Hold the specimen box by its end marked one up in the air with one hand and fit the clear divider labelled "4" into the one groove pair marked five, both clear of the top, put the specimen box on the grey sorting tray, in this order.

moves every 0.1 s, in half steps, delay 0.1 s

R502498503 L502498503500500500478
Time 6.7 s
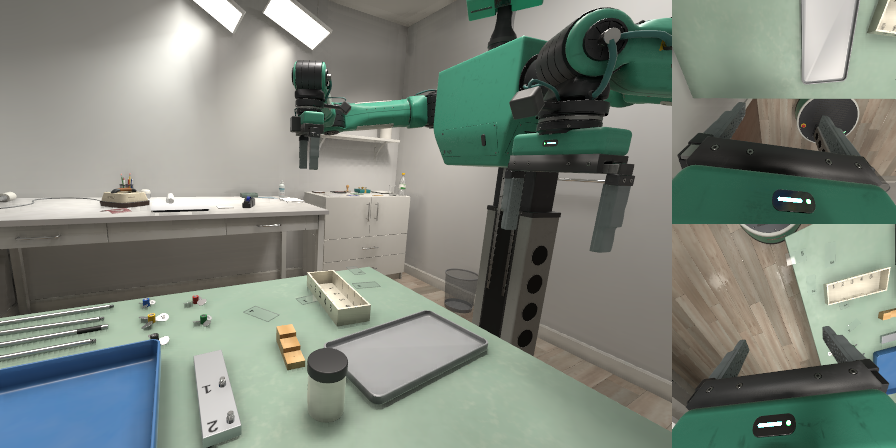C511 R482503448499600501530501405110e494458539 L570520347500600501469499595110e663470337

R500498500500506500500 L498500507500504500500
R494498495500514497500 L488502514500508500500
R486498488499524496500 L476506525500514500500
R481498481498534494500 L465512533500520500500
R479498478499542491500 L455514540498526501500
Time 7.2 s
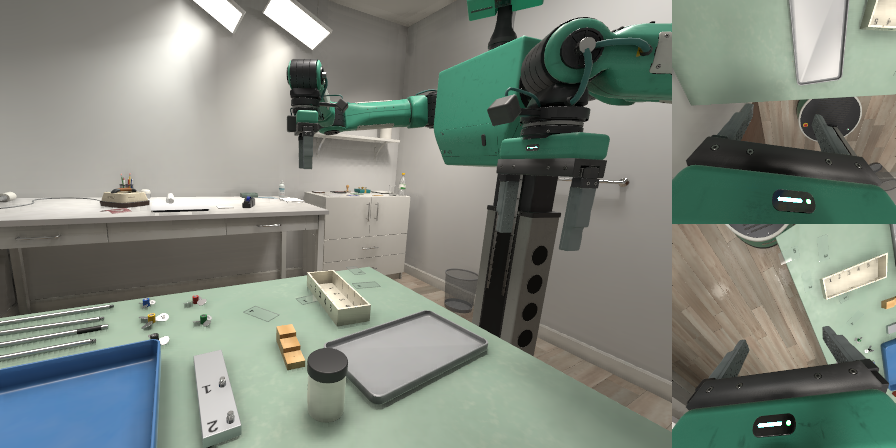C511 R480502445502600500517500401110e494458537 L567522350501600501477499597088e659468335

R477498475500548490500 L447516549498532501500
R474498472497552490500 L440520554500536500500
R473498470497554490500 L437520556500536500500
R470498470497556490500 L436520559500536500500e417550516
R472496468496554491500 L438520558501536502500e421534513
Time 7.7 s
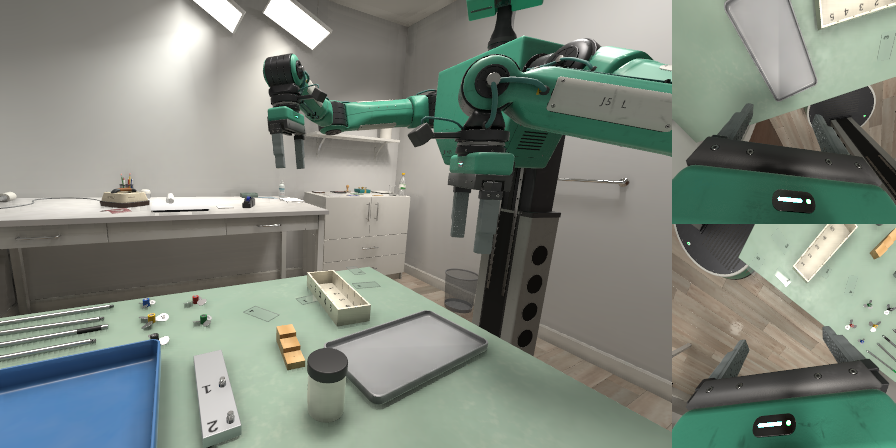C511 R473502437511599496468500405110e496459528 L550527364501600500509500600088e640488338

R474496467494554492500 L437520556500536503500e421536518
R472498468495554494500 L438520558498536501500e419522515
R470496470494554495500 L437520556500538500500e420512516
R469496468491554494500 L437520556501536502500e423520524
R469498468491554494500 L437520556501536502500
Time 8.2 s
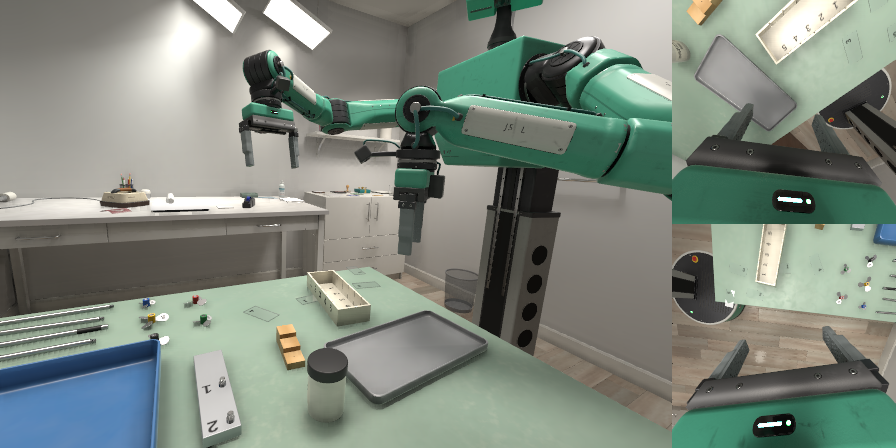C511 R464502427513598484425499434110e498459520 L533534379501600500543500590088e619495343

R469498468491554494500 L437520556500536500500
R469496468490554497500 L439520555498536501500
R468496469490554497500 L440520556500536503500
R468496469489554498500 L438520558501536502500
R468496469490554500500 L437520556500536500500
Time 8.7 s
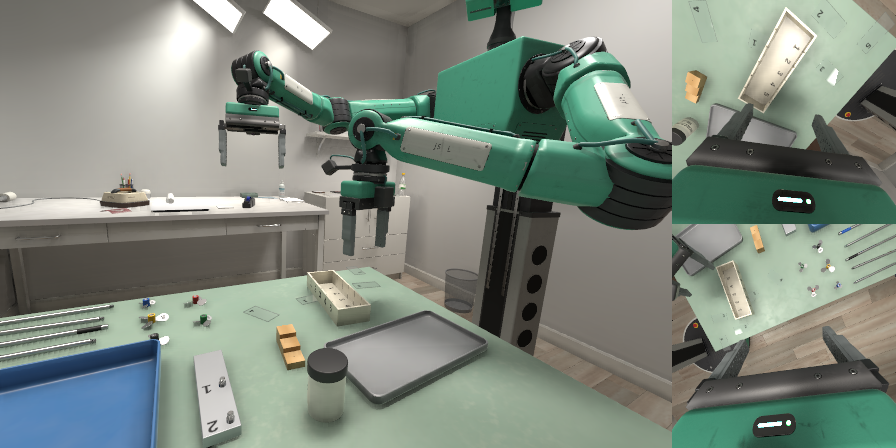C511 R454502418506595470402500480110e500459514 L515540394500600500572500570088e599500352

R466496470491554501500 L439520555498536501500
R465496469490554503500 L437520556500536503500
R466496470488554504500 L442524552501534502500
R467496475490550503500 L455534540500526500500
R473496477491544501500 L471540528498518501500
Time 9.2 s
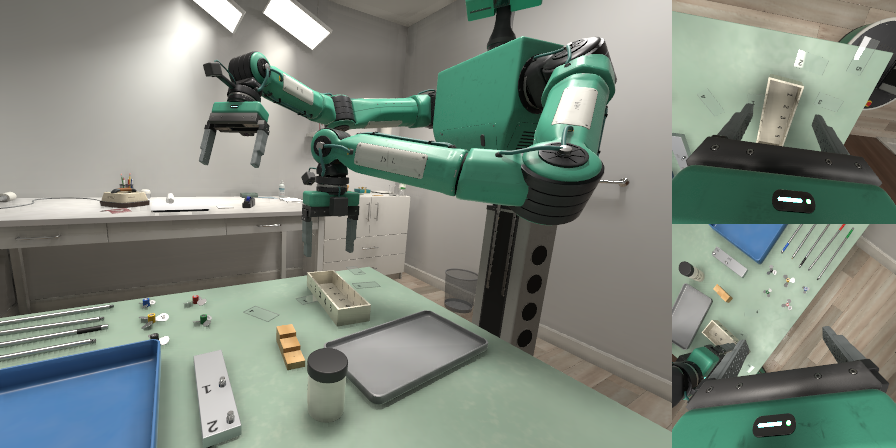C511 R444501409487592462405499532110e502458509 L498547408501600500591499542088e581502364

R481496484494532502500 L488536514
R490496490497520502500 L498526504
R496496498498510501500
L502500503
hold
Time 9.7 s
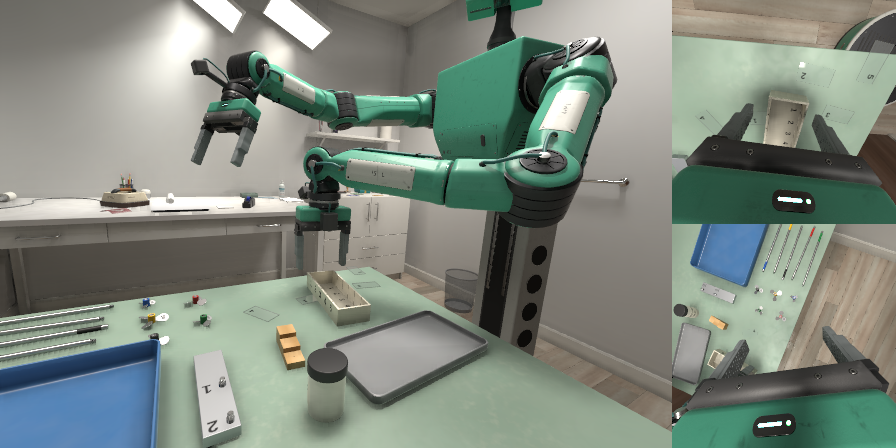C511 R439501405478590463414500552110e504456503 L496555411500600500593500537088e578504368

hold
hold
hold
R506496505 L502496503
R508494507
L502496503
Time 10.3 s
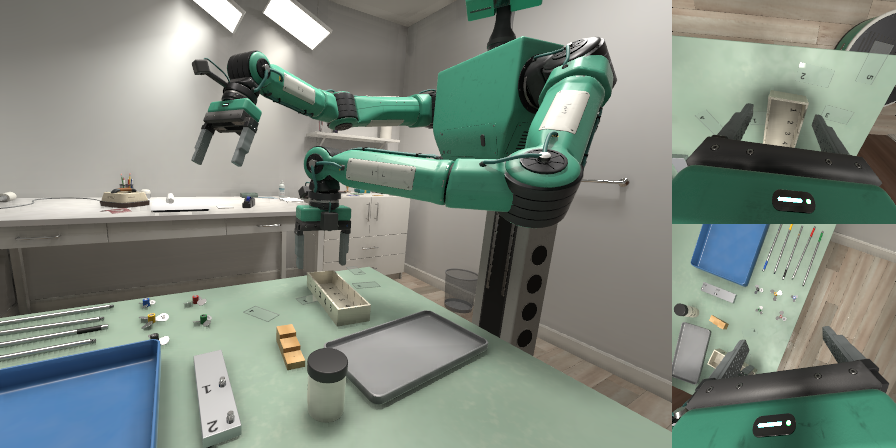C511 R440501405478590463414500551110e504457504 L496555411500600500593500537088e578504368

hold
hold
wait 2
R504502505
R504508505e504516492 L501496502e496506501
R501514504e506522491 Le494510499
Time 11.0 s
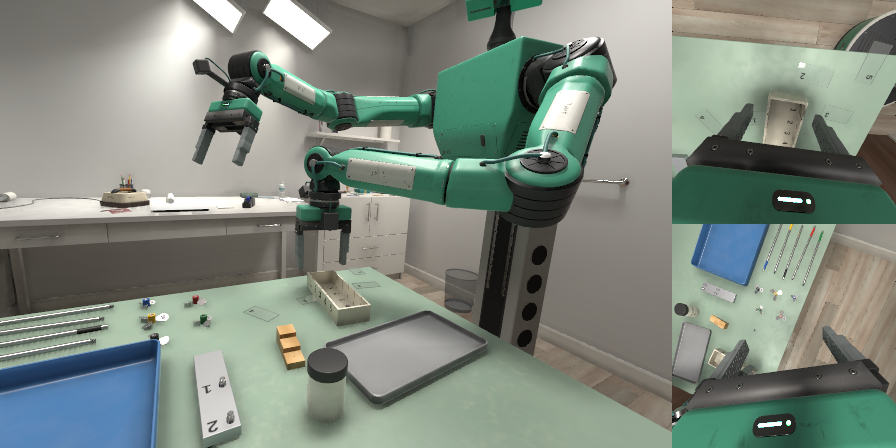C511 R440501405478590463414500551110e503457504 L496554411500600500593500537088e578504368

R502518503e506522491 Le493514498
R502520503e504524492 Le492516499
R502526503e504530492 Le492520499
R502530503e504532492 L502496503e492522499
R502534503e504536492 Le490524497
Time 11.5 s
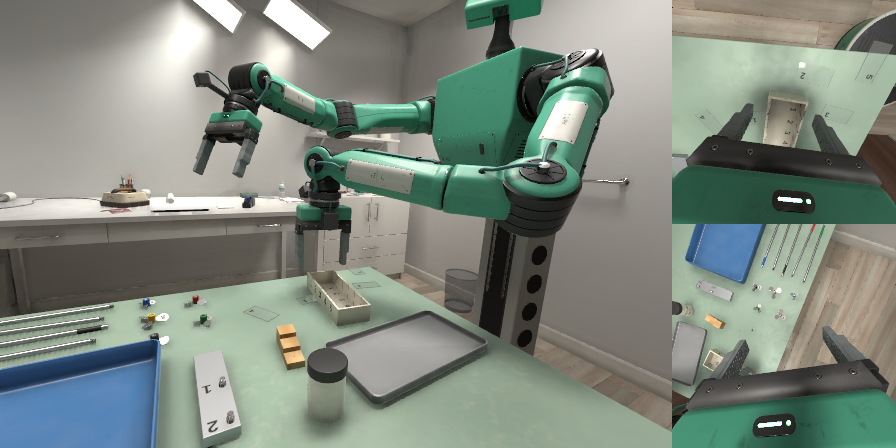C511 R440507405478590463414500551110e504464504 L496554411500600500593500537088e577508367

R502534503e504538492 Le489524498
R502538503e504540492 Le489526498
R502540503e504542492 Le489526498
R502540503e504542492 Le489526498
R502538503e504542492 Le487526499
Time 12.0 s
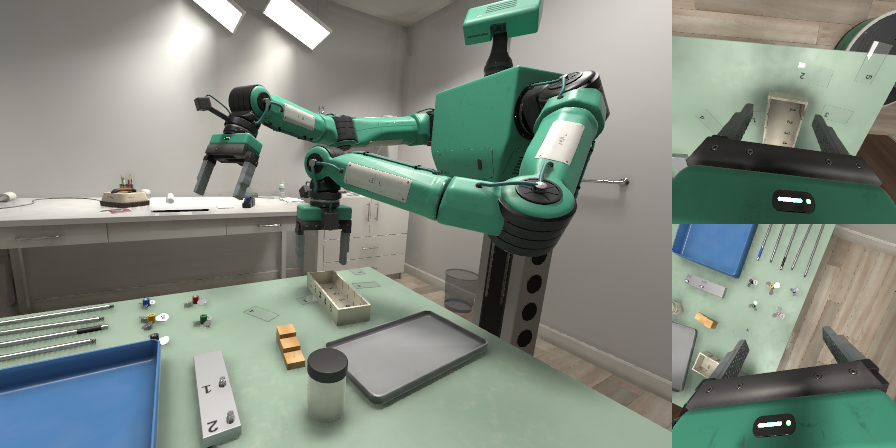C511 R440518405478590463414500551110e504475504 L496554411500600500593500537088e575515365

R502538503e502542493 Le487528499
R504538505e502542493 Le487528499
R502536503e502540493 Le487524499
R502532503e504536492 Le488522501
R502530503e504532492 Le488520501
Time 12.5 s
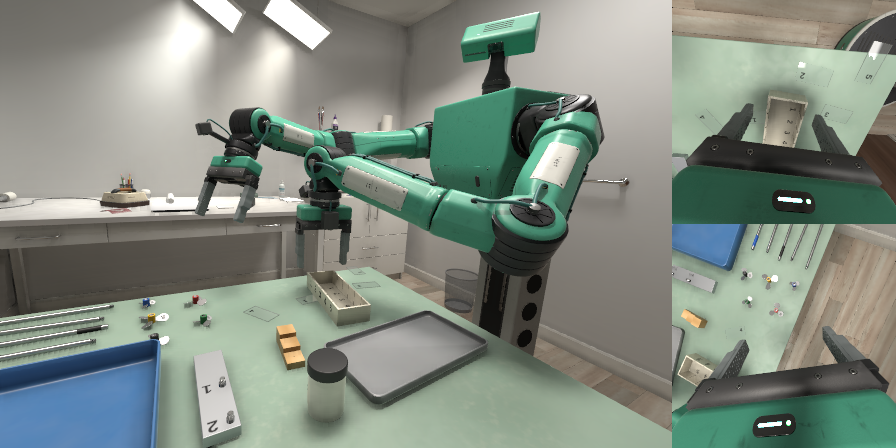C511 R440530405478590463414500551110e504486504 L496554411500600500593500537088e573523364

R502526503e504528492 Le491518501
R502522503e504526492 L502500503e491516501
R502516503e504520492 Le494512502
R502512503e505514489
R502506503
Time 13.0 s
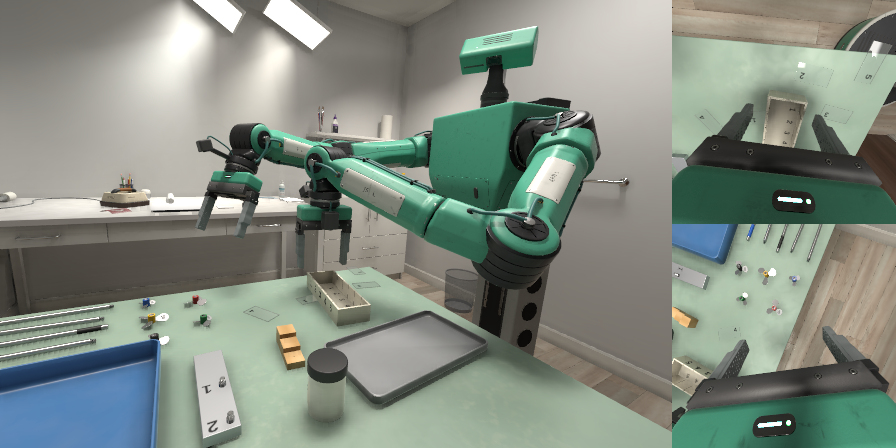C511 R440537405478590463414500551110e504494504 L496554411500600500593500537088e571528364

hold
hold
hold
L504514505e502496493
L505528506e505490486
